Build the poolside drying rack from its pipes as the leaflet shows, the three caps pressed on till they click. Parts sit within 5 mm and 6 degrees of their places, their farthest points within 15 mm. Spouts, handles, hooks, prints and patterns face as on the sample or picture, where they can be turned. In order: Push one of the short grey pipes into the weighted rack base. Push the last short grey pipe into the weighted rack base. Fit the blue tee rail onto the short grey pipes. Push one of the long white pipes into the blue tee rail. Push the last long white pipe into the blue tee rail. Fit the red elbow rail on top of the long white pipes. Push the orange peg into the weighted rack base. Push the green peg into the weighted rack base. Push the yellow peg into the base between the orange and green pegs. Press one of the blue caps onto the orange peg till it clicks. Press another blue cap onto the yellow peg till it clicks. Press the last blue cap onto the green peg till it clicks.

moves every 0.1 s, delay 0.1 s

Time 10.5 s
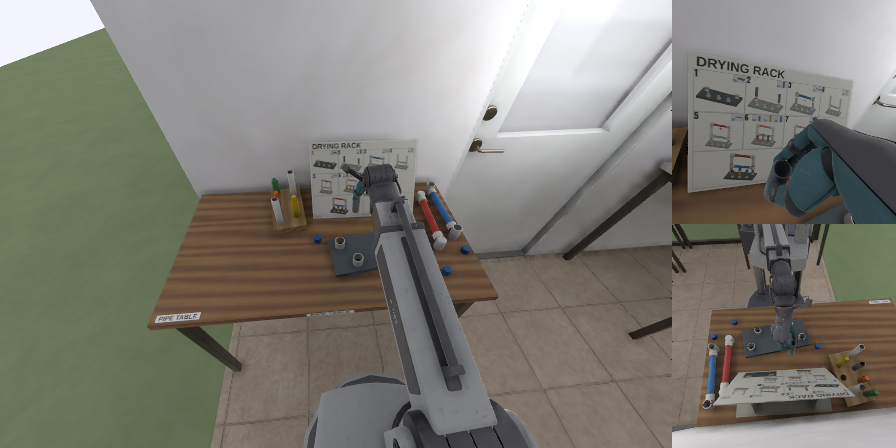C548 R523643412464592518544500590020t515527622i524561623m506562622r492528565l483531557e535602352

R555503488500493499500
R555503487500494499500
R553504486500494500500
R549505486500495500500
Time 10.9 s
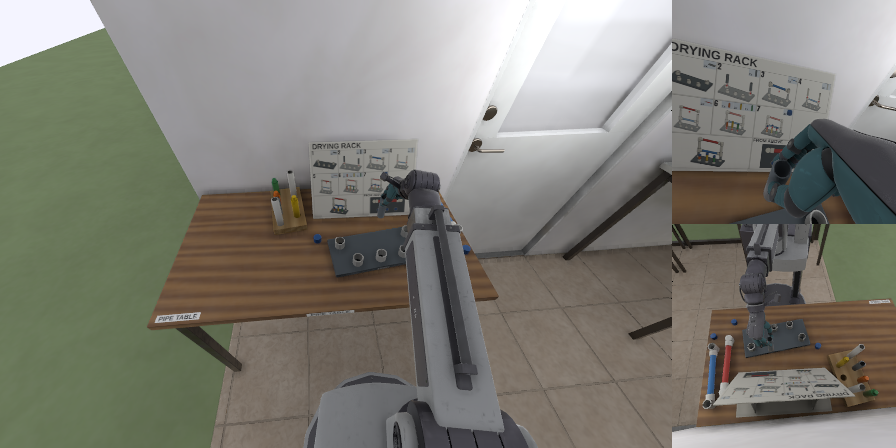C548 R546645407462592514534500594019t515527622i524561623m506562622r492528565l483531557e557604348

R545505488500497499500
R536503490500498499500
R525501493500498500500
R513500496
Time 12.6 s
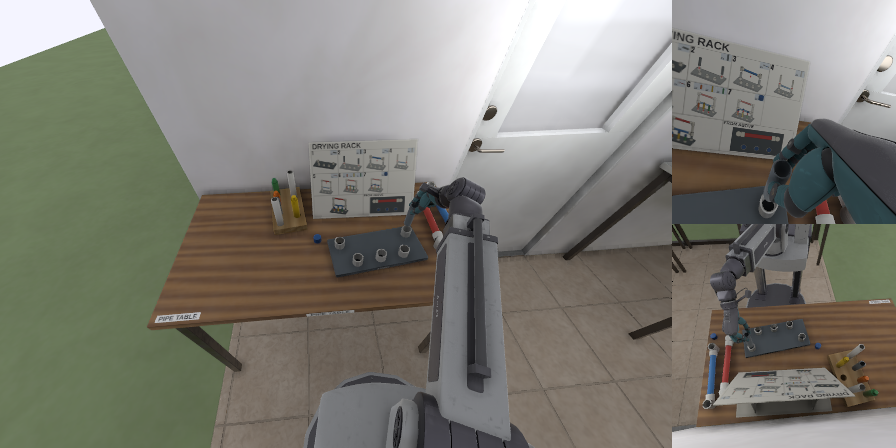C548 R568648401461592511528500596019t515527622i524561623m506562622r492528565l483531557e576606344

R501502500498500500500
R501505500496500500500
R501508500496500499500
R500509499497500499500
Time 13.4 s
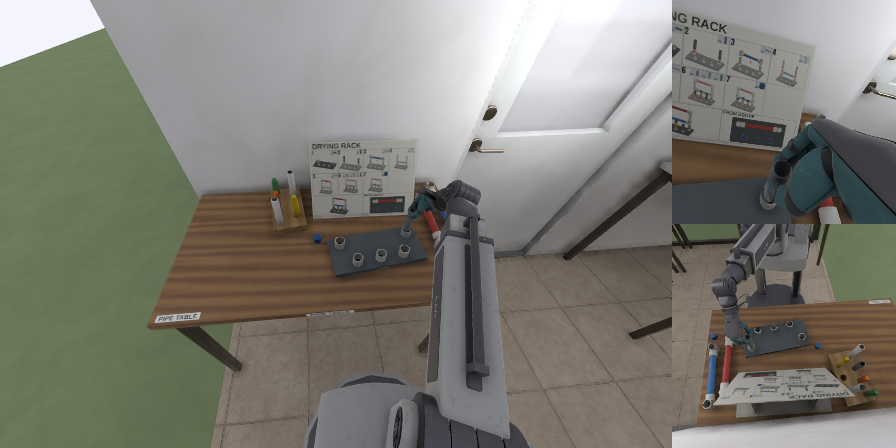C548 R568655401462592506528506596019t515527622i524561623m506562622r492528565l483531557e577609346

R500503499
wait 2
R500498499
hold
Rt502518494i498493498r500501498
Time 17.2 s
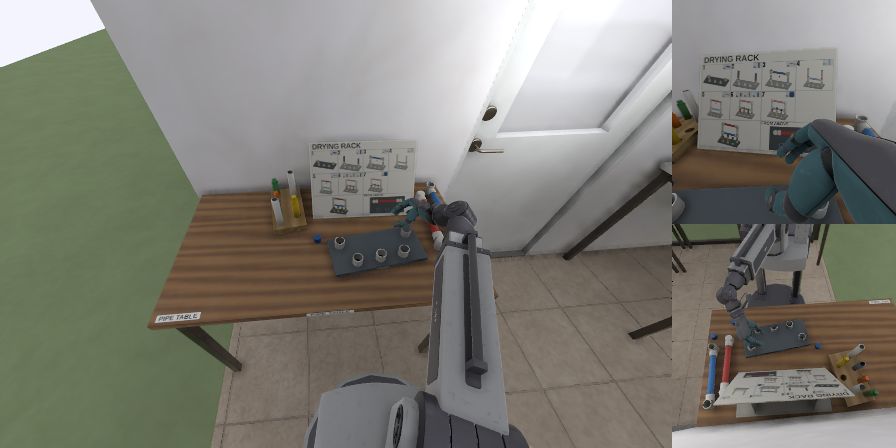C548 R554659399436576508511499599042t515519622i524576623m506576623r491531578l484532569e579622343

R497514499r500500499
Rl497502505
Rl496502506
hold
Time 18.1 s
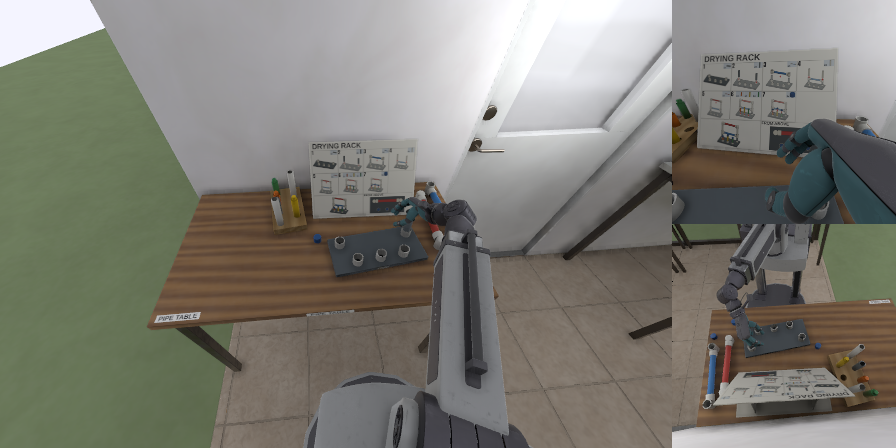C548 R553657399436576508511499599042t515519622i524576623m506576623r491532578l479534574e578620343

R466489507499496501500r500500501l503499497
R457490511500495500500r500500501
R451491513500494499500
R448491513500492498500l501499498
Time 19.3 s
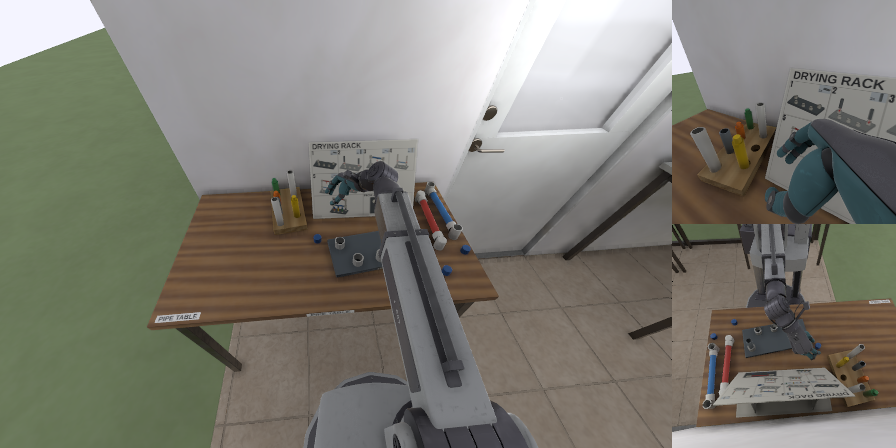C548 R494646414443581487479500598042t515519622i524576623m506576623r491531578l481532571e535609369

R447493513501491498500
R447497513501492498500
R448502511501493498500
R450507510501494499500
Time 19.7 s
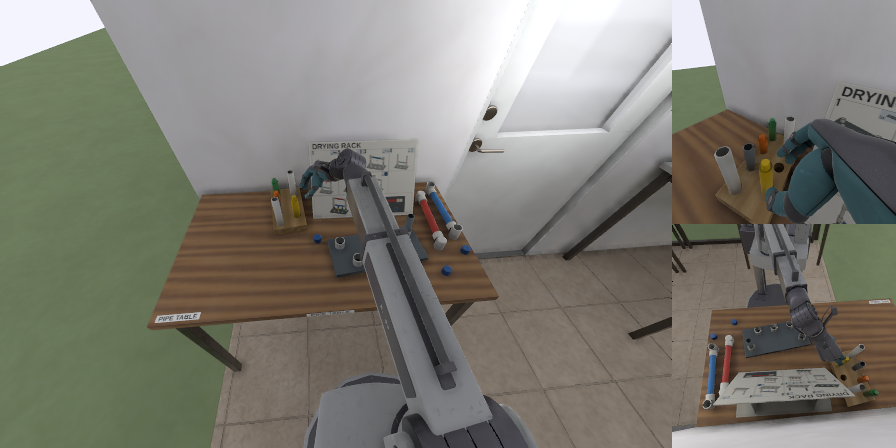C548 R471645419448583481466501594042t515519622i524576623m506576623r491531578l481532571e516606380

R457513509501495499500
R466516507501496500500
R477513505501498500500
R487508503501499500500
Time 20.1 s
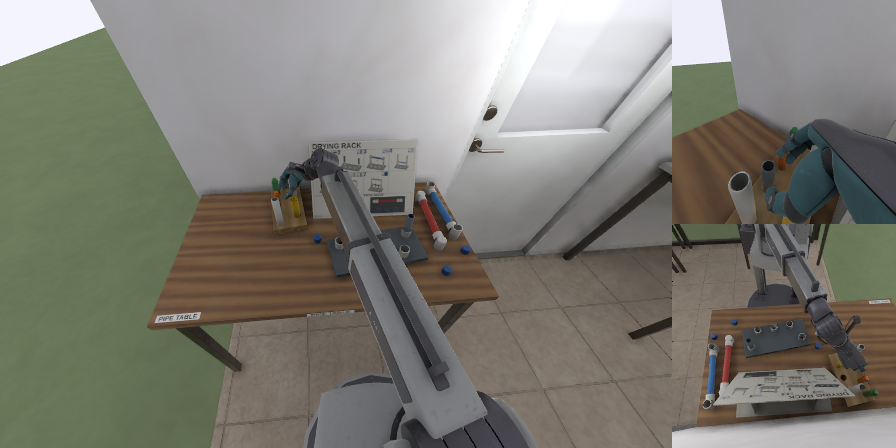C548 R452650423452585477458501591042t515519622i524576623m506576623r491531578l481532571e500610387

hold
hold
hold
R501498499
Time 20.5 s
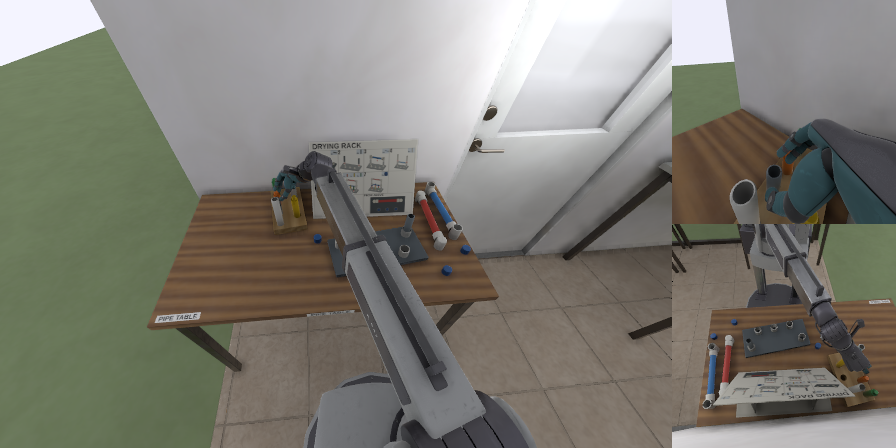C548 R448653424452585477457500590042t515519622i524576623m506576623r491531578l481532571e497612388

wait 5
R501497499
hold
hold
R501498499
hold
R499500500
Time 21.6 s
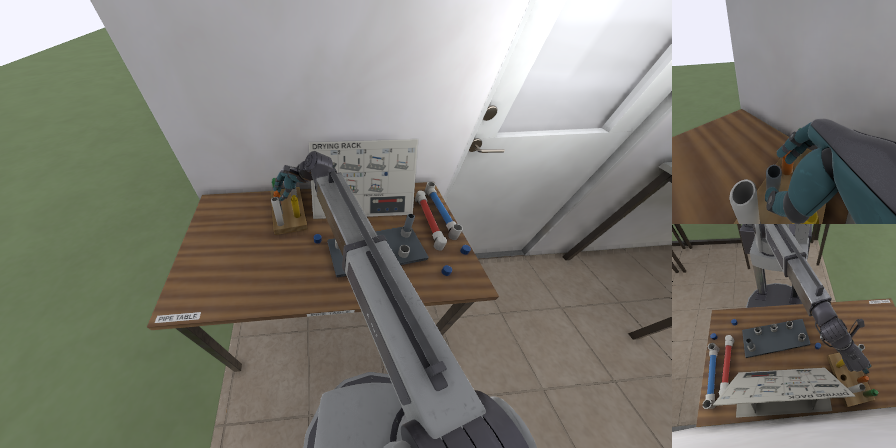C548 R448653424452585477457500591042t515519622i524576623m506576623r491531578l481532571e497612388

R494506502
R490513504t500503500i499497500m500498500
R490519504t500505500i499495500m500496500
R493521502i500495500m500496500
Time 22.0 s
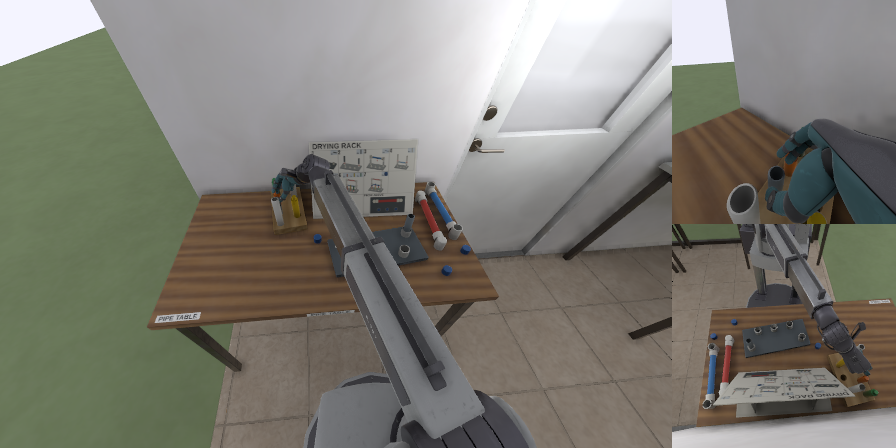C548 R445657426452585477457500590039t515521622i524574623m506575623r491531578l481532571e495615390

R497518501t500504500i500495500m500496500
R500512500t500504500i500495500m500496500
R501506499i500495500m500496500
Rt500504500i500495500m500496500
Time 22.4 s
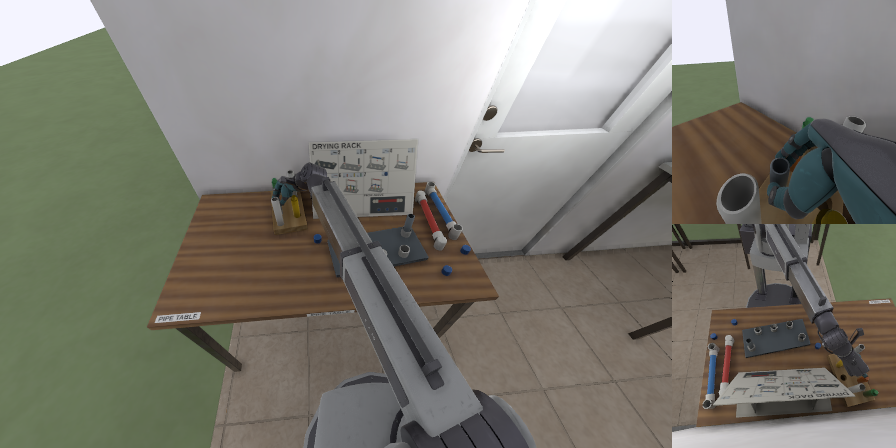C548 R444665426452585477457500590028t515526622i524568623m506569623r491531578l481532571e493622391

Rt500504500i500495500m500496500
Rt500501500m500496500
Rt500499500i500499500m500496500
Rm500496500
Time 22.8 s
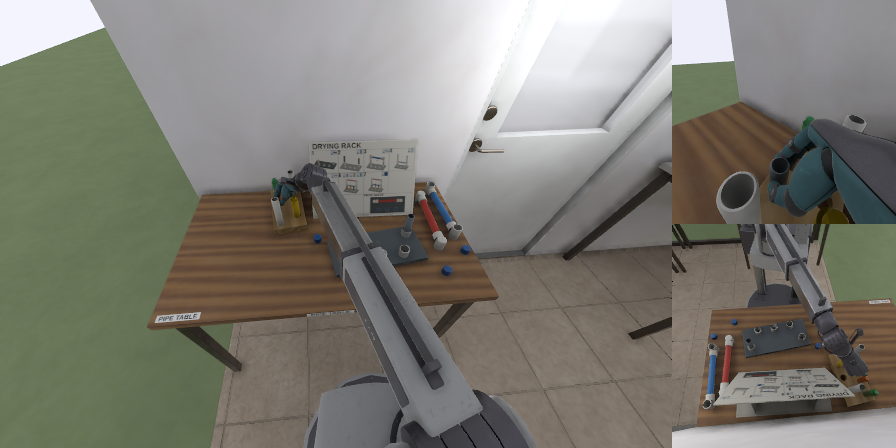C548 R444665426452585477457500590023t515526622i524564623m506565623r491531578l481532571e493623391

Rt500503499i500498499m500501500
Rt501510498i499494499m500498499r500500498l501500499
Rt502516496i499492499m500495498r500499496l502499496
Rt502516495i499492498m500493497r500499496
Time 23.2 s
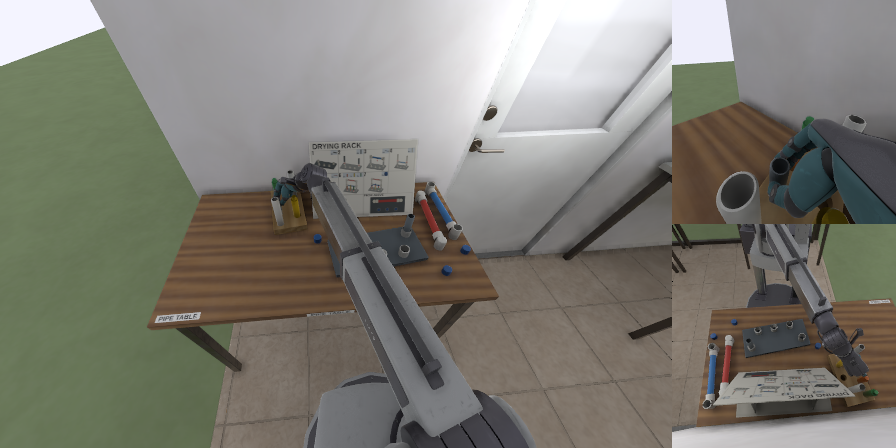C548 R444665426452585477457500590021t515527622i524563623m506564623r491531577l482532570e493623391

Ri499490498m499493497r500499496l502499496
Rt502516495r500499496l502500496
R501494499m499493498r500499496l501500496
R501486499t502517495i498491498r500499496l501499496
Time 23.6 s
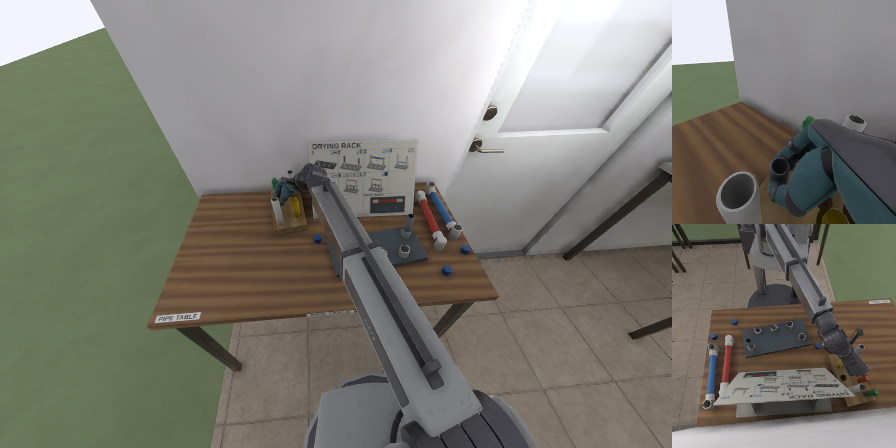C548 R444665426452585477457500590020t515527622i524562623m506563622r492530573l483531564e493623391

R501478499r500499496l501499496
R501471499500501500500t503518494r500499496l501500496
R503464499500503500500m500493497r500499496
R506456499500507500500t503519494r500500496
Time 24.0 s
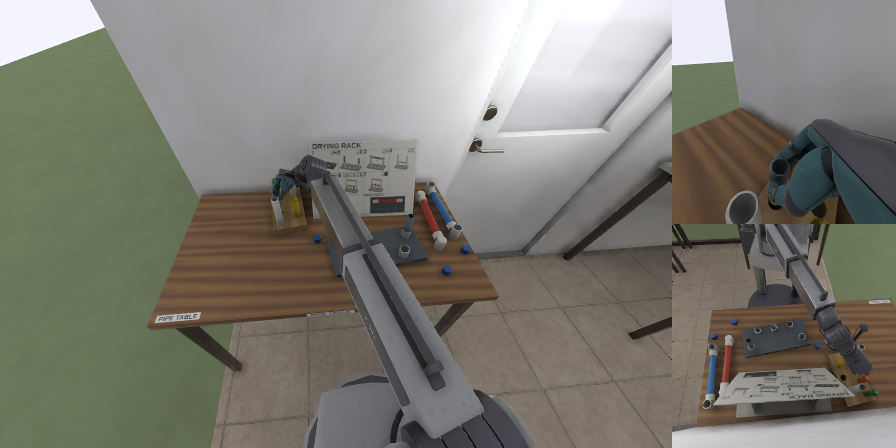C548 R444655426452585478459500591020t514527622i524562623m506563623r492529568l484530559e493616390

R510453498500511500500
R513456495500515500500r500500497l500500499
R514463491500518500500
R514471488500519501500
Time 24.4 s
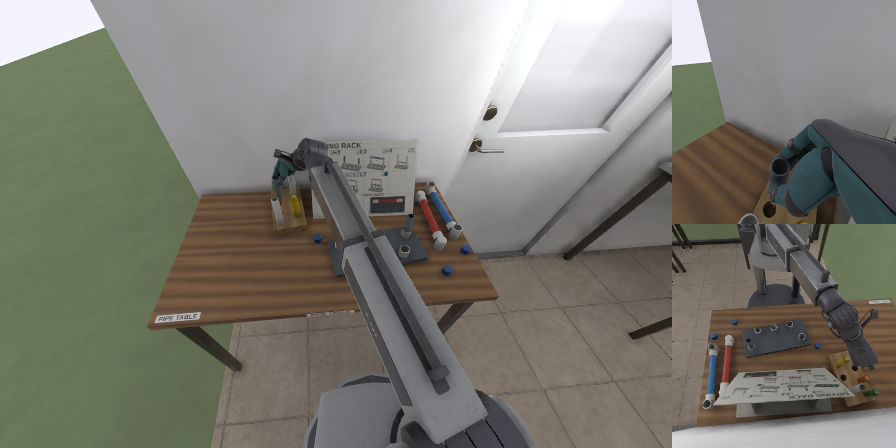C548 R448637426449585487476500597020t514527622i524562623m506562622r492528566l483531557e494600384

R514478487500519501500r500501497
R515483486500519500500
R515488485500518499500
R515492484500518500500
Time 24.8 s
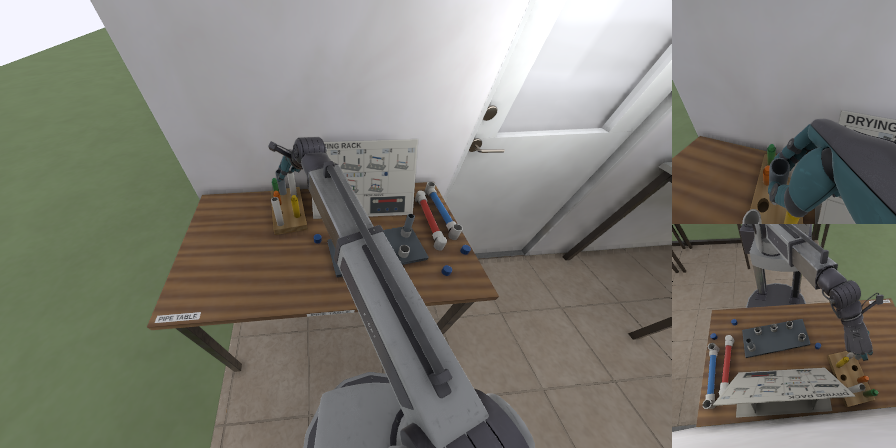C548 R455629421447585502504500600020t514527622i524562623m506562622r492529564l483531556e494593371

R516495484500519500500
R517497483500519500500
R516499483499519499500
R516502484499519499500
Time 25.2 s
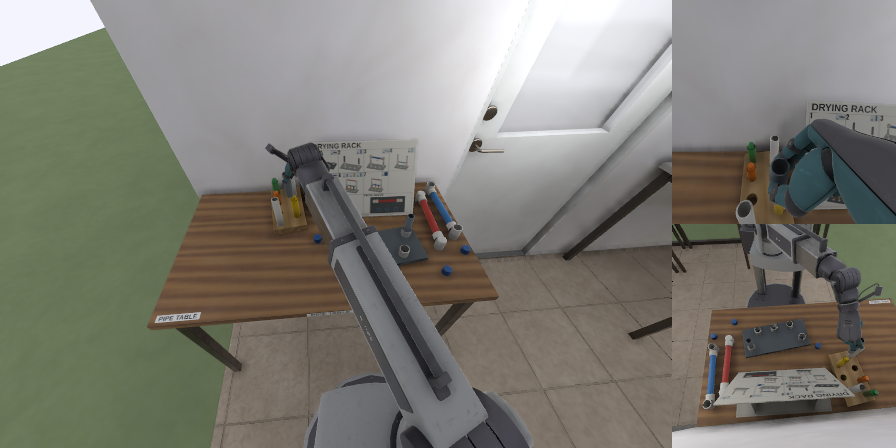C548 R461628415449584517532500595020t514527622i524562623m506562622r492529564l483531556e493591359

R518504484500519500500
R518506484500518500500
R519508484499519499500
R519509484499519499500
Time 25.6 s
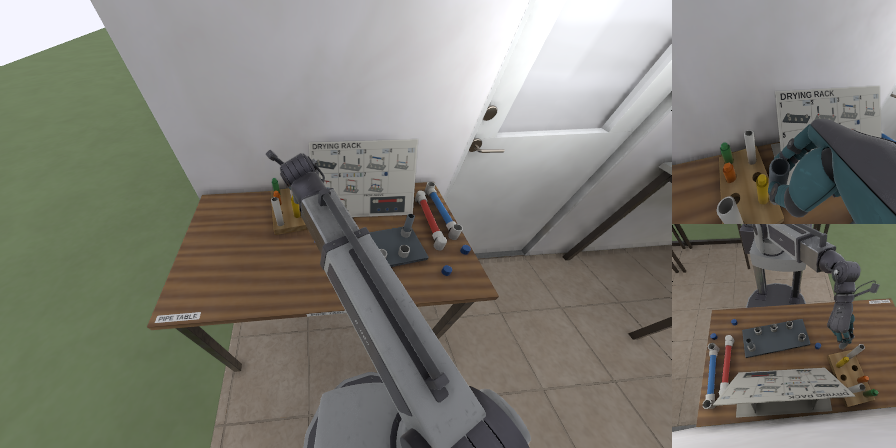C548 R469630409456584530557500582020t514527622i524562623m506562622r492529564l483531556e491593349

R519510485499519500500
R520512485499519500500
R521513484500519499500
R522513484500519499500
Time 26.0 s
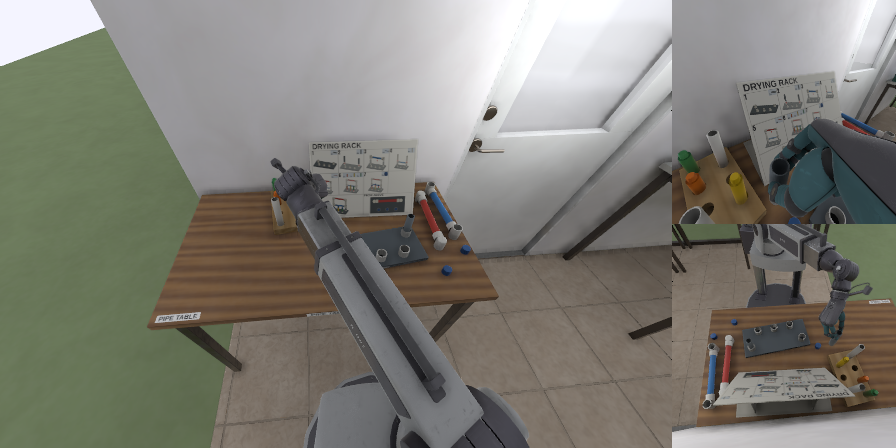C548 R478635404466584541578500563020t514527622i524562623m506562622r492529564l483531556e489597343

R523514484499519499500
R523515483498519500500
R525516482499519500500
R527517480499519499500
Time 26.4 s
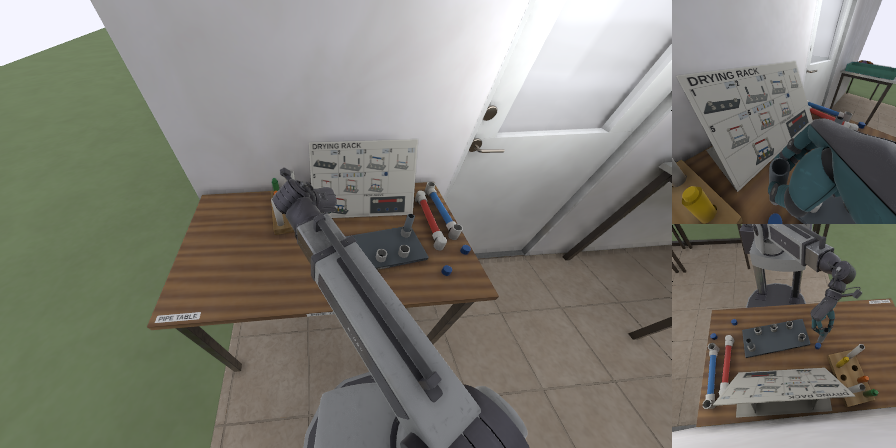C548 R488641397479584549592501539020t514527622i524562623m506562622r492529564l483531556e489603339

R528518478499518499500
R528517478499516500500
R526515480499513500500
R520511484499509500500
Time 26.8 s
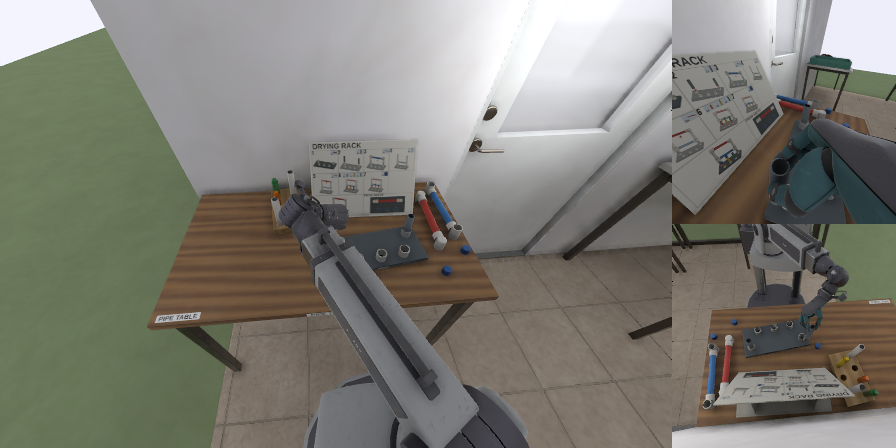C548 R500649389492584553599500515020t514527622i524562623m506562622r492529564l483531556e491609335

R513507490499505500500
R506503495
hold
hold
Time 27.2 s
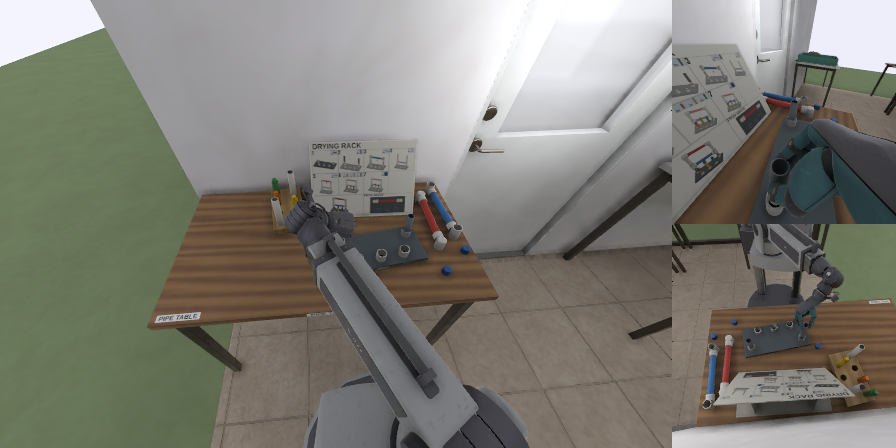C548 R505652385495585553600501509020t514527622i524562623m506562622r492529564l483531556e494612332

hold
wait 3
R503499501499500501500
R505501502498500503500
R504503501
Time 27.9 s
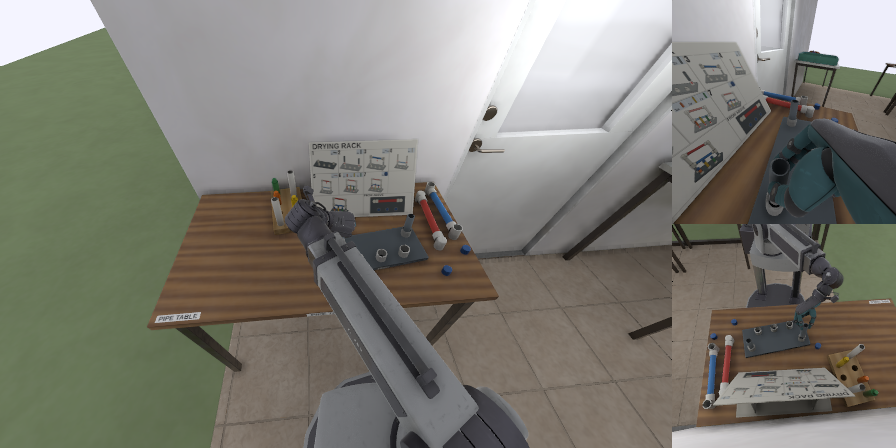C548 R505652386494585552600502509020t514527622i524562623m506562622r492529564l483531556e494612333

R502505500
R501505499500500501500
R501505499
hold
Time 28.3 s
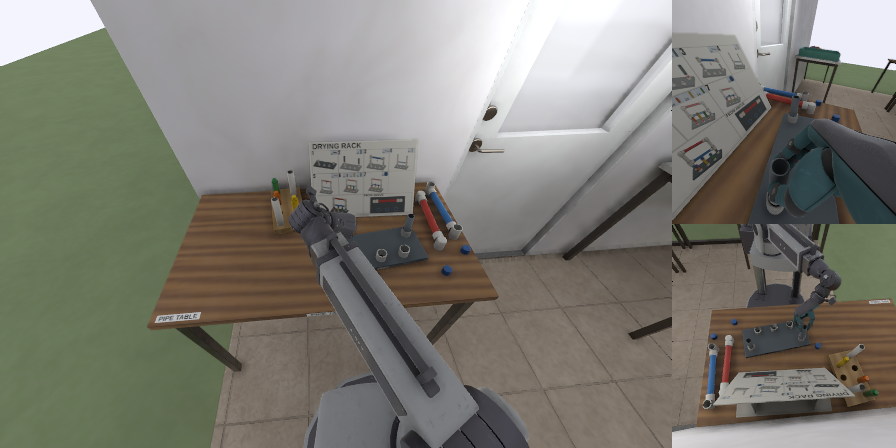C548 R506655386492586551600504509020t514527622i524562623m506562622r492529564l483531556e496613334

hold
hold
Rt502514495i499493498m500496498
Rt501505499i500498500m500498500r500500499
Rt500499500i500501500m500501500r499500500
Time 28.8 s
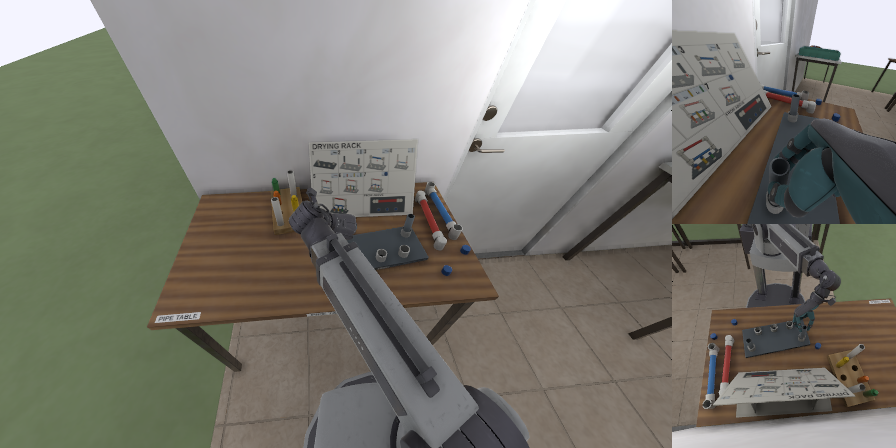C548 R506656386492586551600504509020t515527622i524562623m506563622r492529564l483531556e496614334

Rr499500500
Ri500501500m500501500r500500499
Rt500499500i500501500m500501500r500500499
Rt500497500i500503500m500503500
Rt500495500i500507500m500507500r500500503l500500503
Rt500497500i500507500r499501506l500500508
Rt501500500l500500506
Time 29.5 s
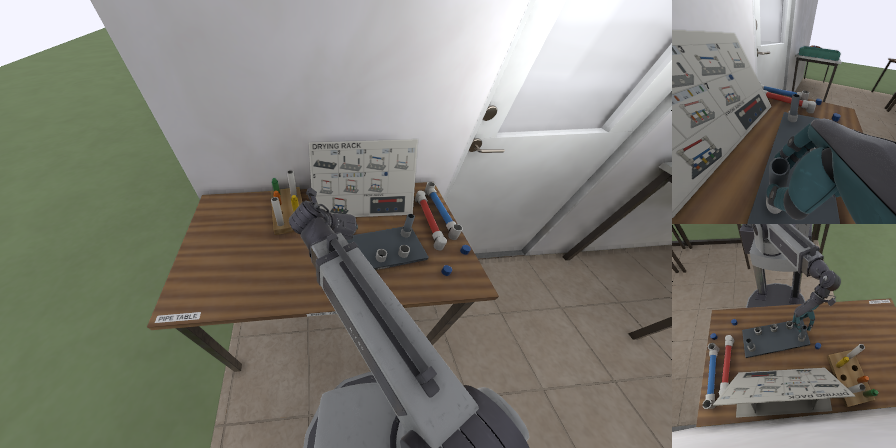C548 R506656386492586551600504509029t515523622i524566623m506567622r492529565l483531557e496614334

Rt500502500l500501509
Rr500501503
R500497500t500500499i500501500m500502501r500501503l500501505
R499492503501500500500t500497500i500504500m500505501r500501503l500502504
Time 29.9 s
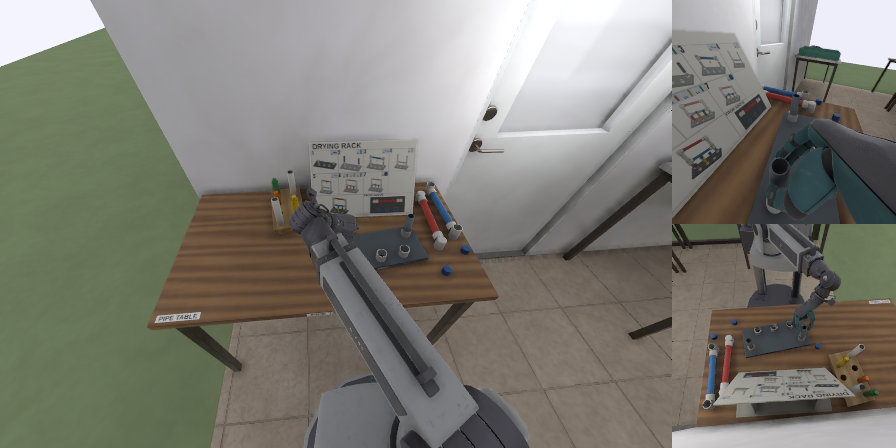C548 R506656386492586551600504509033t515523622i524571623m506571623r492530572l482531566e496614334

R497486508503500499500m500504500r500501503l500501502
R493484516507500499500t500497500l500501502
R491485522510500499500r500500502l500501502
R490490524511500499500
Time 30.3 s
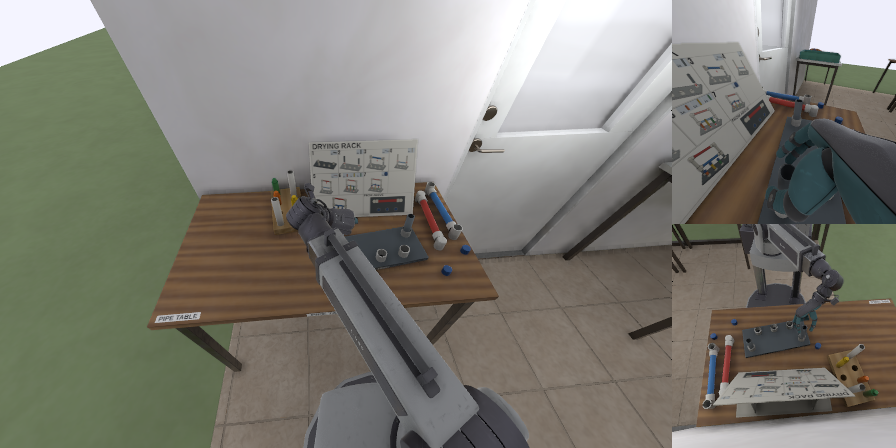C548 R504652391493583555600503509040t515520622i524575623m506575623r492532577l482532569e494612336

R490495522510500499500
R494502514507500499500
R498507505504500500500
R501510500
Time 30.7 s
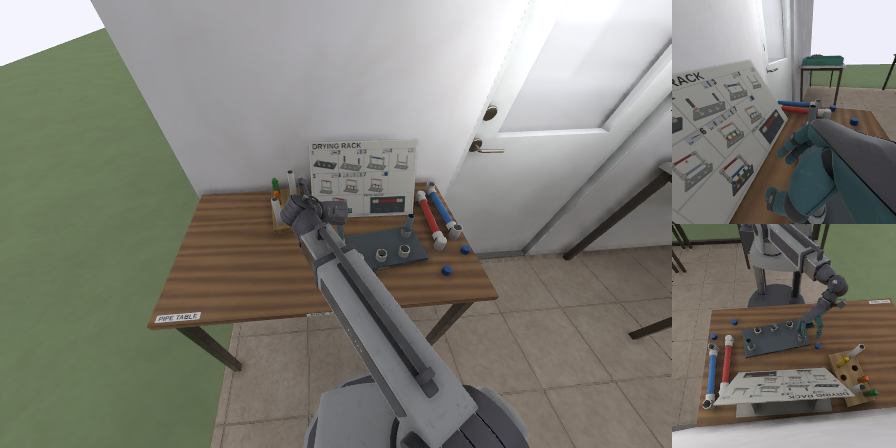C548 R500650400494575565600500509041t515519622i524575623m506575623r492531578l481533570e489615341

R501512499l500500501
R501514500
R500516501l499500502
R500516501
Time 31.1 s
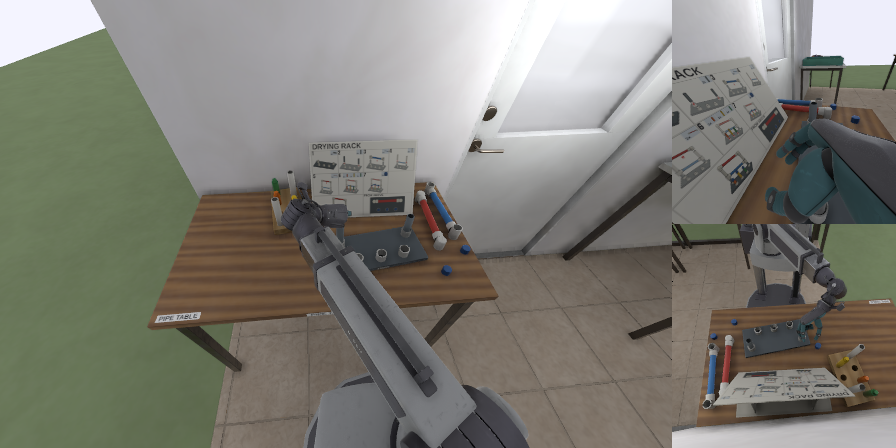C548 R500654400495576565600499509041t515519622i524575623m506575623r492531578l484532569e489618341

R501516500l498501503
R501515500
R501513501r499500499
R500513502
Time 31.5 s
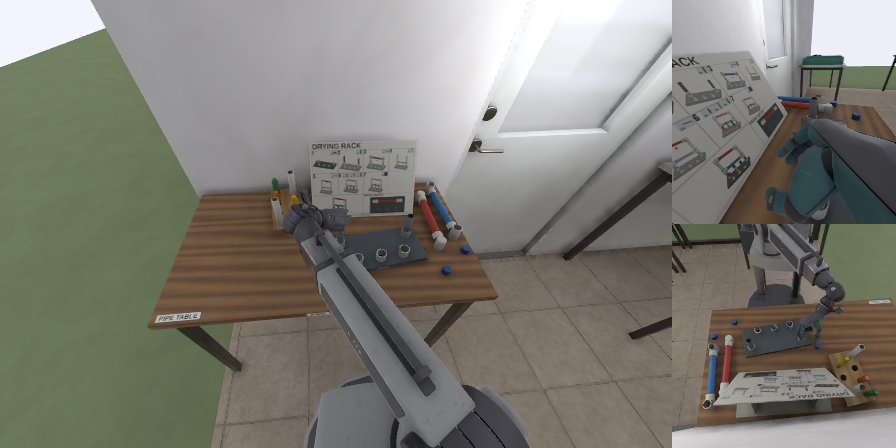C548 R500658400495576564600498509041t515519622i524575623m506575623r492531579l484532569e489621342

R500512502l497502504
Rr500500498
Rl496502505
R500509502l495502506
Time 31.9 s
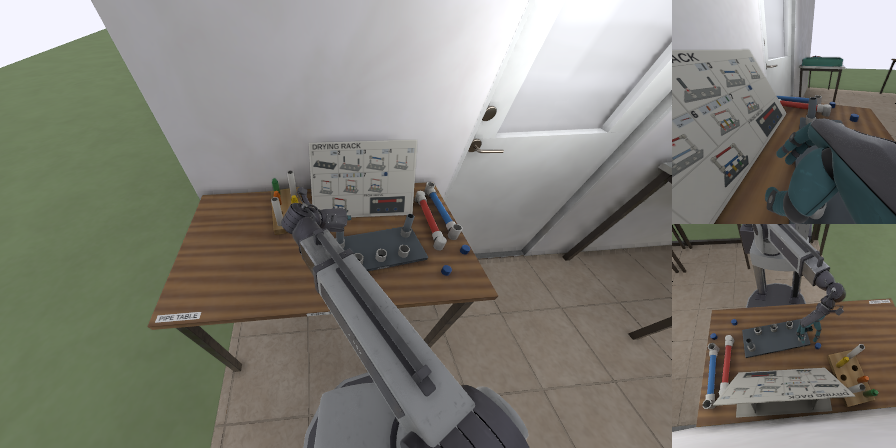C548 R500659400496578563600497509041t515519622i524575623m506575623r490531579l485532569e488621343

R501500502l495502506
R502490503r501500497l494502506
R510488504
R519491504503500502500r501500499l499500501
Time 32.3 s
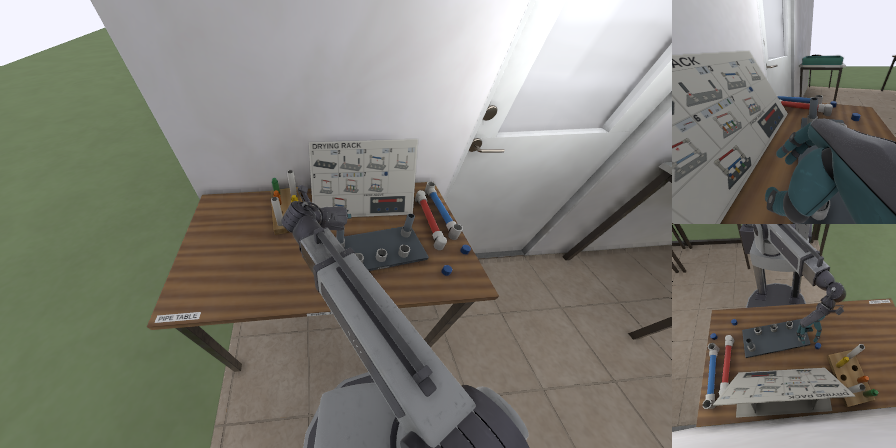C548 R500656401495576565600499509041t515519622i524575623m506575623r491532578l479533574e489620342

R530494506500500501500l502500498
R540495510499500500500r500500501l503499497
R547495513498500500500
R551495514497499500500l502499498
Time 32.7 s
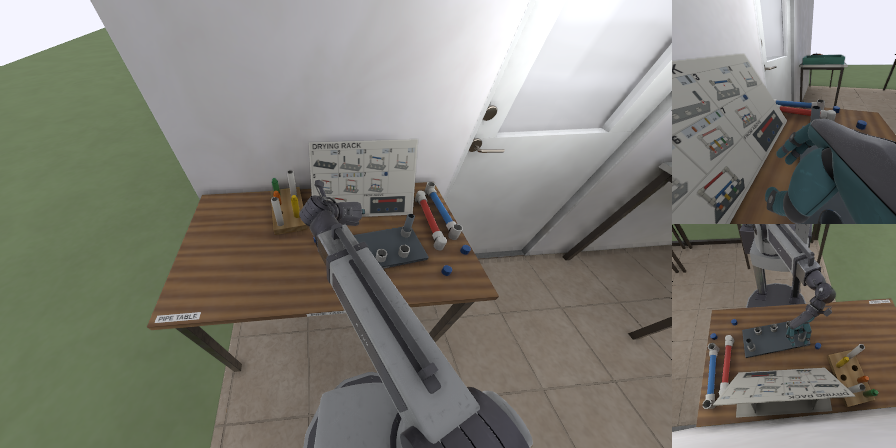C548 R514655405494577564600500509041t515519622i524575623m506575623r491532578l480533572e499618344

R552495514496499499500
R552496514495500499500
R552496515494500499500
R552497515494500499500l501500500
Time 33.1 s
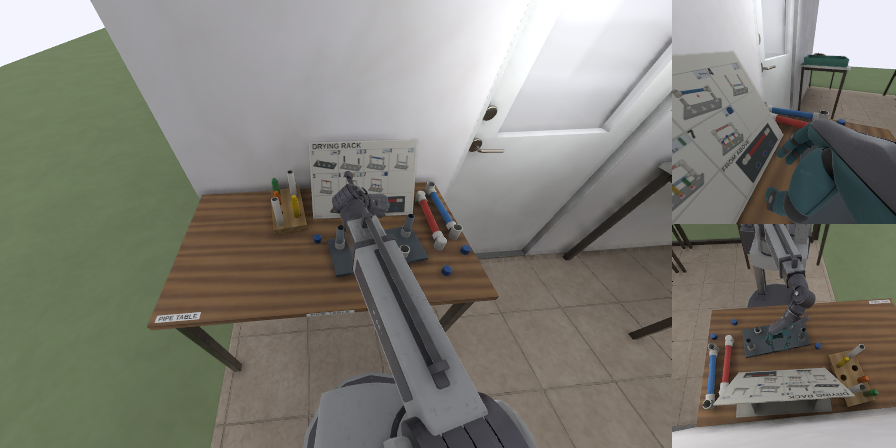C548 R536654411494581558600500510041t515519622i524575623m506575623r491532578l481532571e517615351

R552499515495499499500
R553501515495499499500
R552503515495500499500
R552505514494500499500
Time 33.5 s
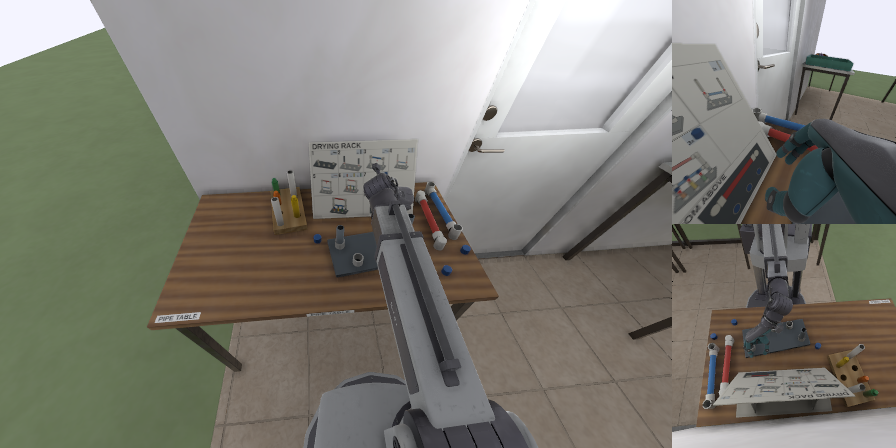C548 R558655418494586551599500511041t515519622i524575623m506575623r491532578l481532571e535613360

R551507513495500499500
R551508513496500499500
R551510513496500499500
R550512513496500499500
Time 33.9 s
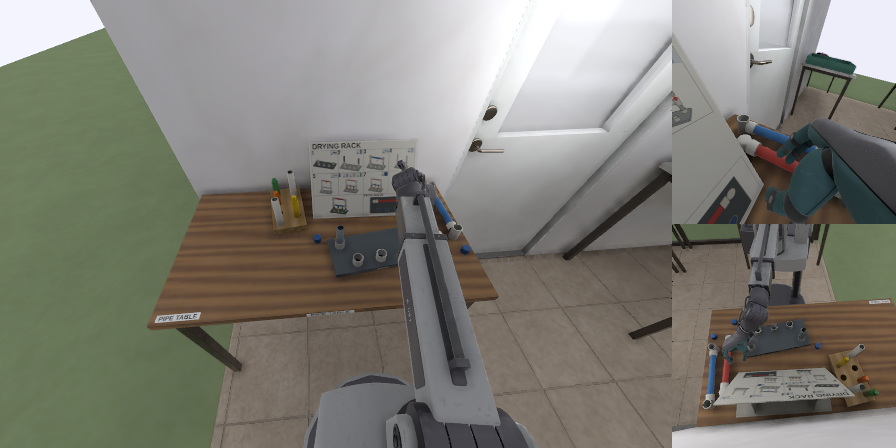C548 R580659424495590544599500512041t515519622i524575623m506575623r491532578l481532571e553615369

R549515512496500499500
R548517512497500499500
R542517511498500499500
R536516509498500500500
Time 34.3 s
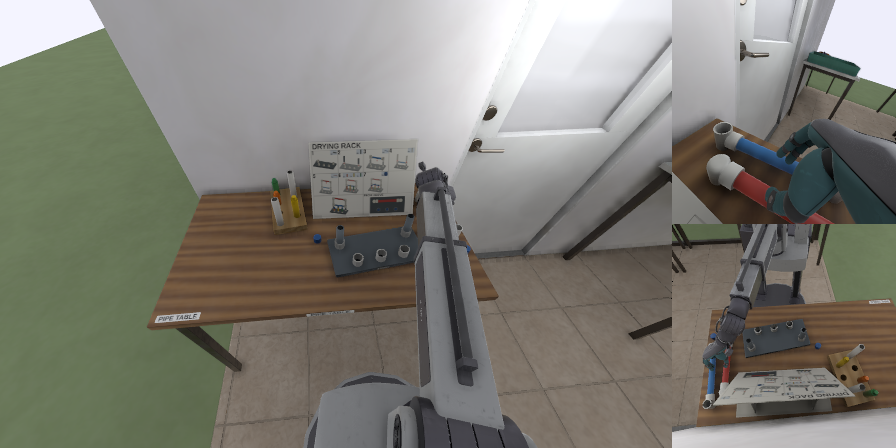C548 R601666429495592538599500512041t515519622i524575623m506575623r491532578l481532571e571619378

R526513506499500500500
R516508503
R508503501
hold
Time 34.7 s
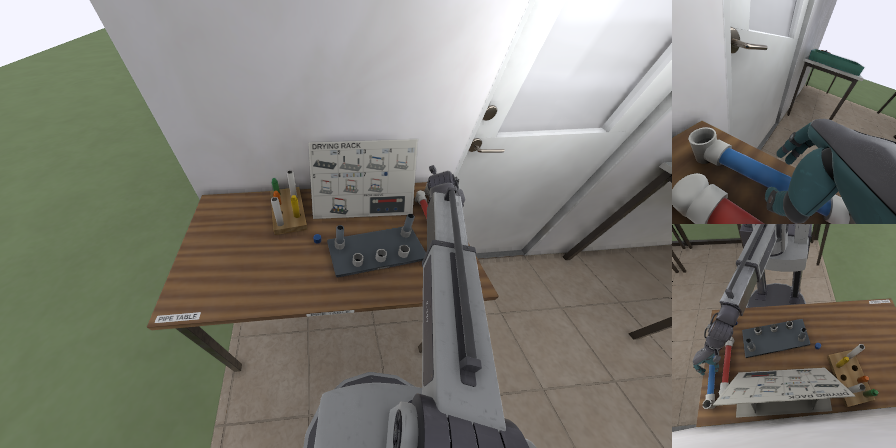C548 R611672432495593537599500513041t515519622i524575623m506575623r491532578l481532571e581624382

hold
hold
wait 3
R499499499
hold
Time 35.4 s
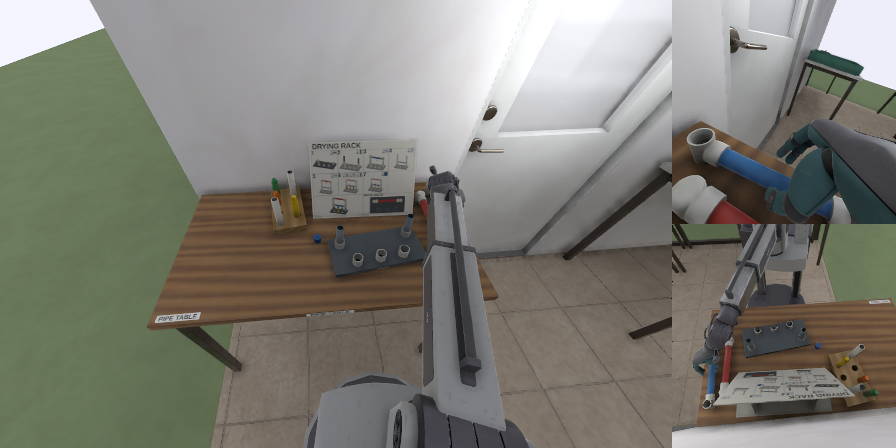C548 R611672432495593537599500512041t515519622i524575623m506575623r491532578l481532571e581624382

hold
hold
R500503501
R501509502500499500500t500502500i500497500m500499500
R501514502t500505500i500494500m500495500
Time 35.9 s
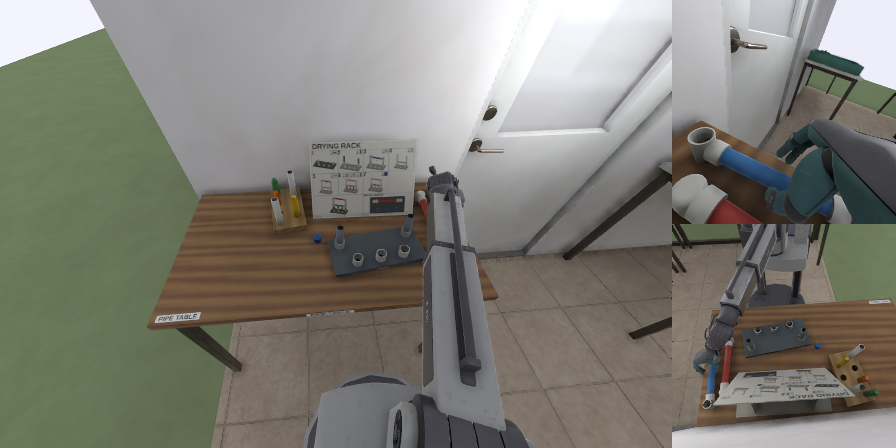C548 R611673432495593537599500512041t515519622i524575623m506575623r491532578l481532571e581625382

R501515501i500494500
R500512500t500504500i500493500m500495500
R500508499t500504500i500494500m500495500
R500503499t500504500i500495500m500495500
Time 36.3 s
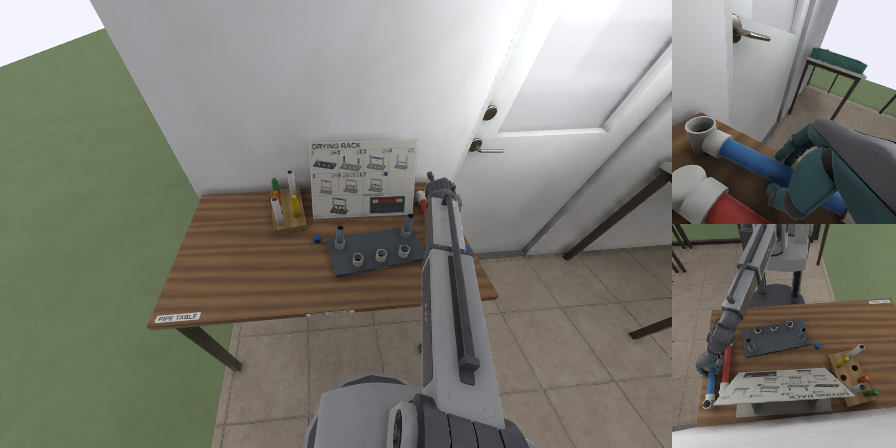C548 R611679433495593537599500513030t515524622i524568623m506570623r491532578l481532571e581631383

Rt500504500i499500500m500495500
Rt500499500m500495500
Rt500499500m500495500
Rt501505499i500494499m500498499
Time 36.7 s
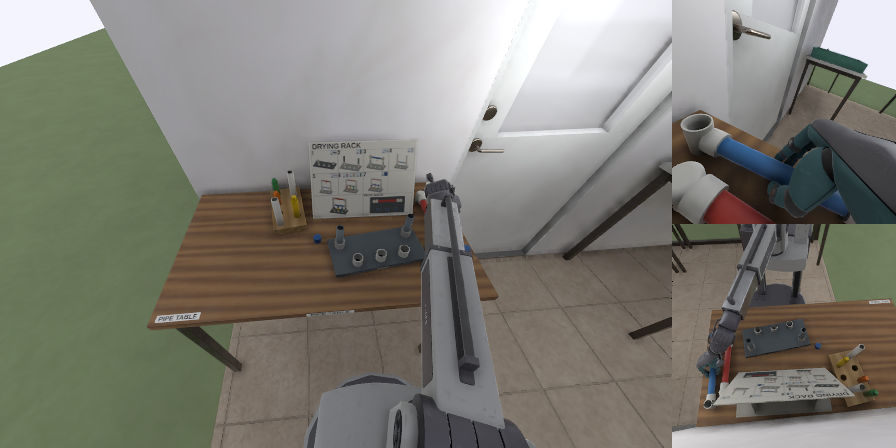C548 R611680433495593537599500513024t515526622i524566623m506565623r491532578l481532571e581632383

Rt501514496i500491498m500497498r500499496l501500497
Rt502520494i499489498m500495497l502499496
Rm500494497r500499496
Rt502517495m500493497r500499496l502500496
